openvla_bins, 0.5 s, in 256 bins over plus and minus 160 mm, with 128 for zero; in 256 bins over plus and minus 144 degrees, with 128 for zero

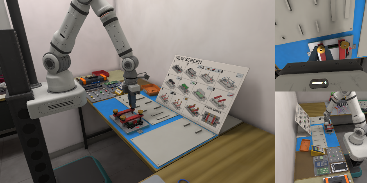R -29 70 955, 3 93 36, 45 31 -84, 24. Base. Camera 1305, -3 -93 -37

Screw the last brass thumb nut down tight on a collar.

128 128 129 129 149 136 91 128 128 128
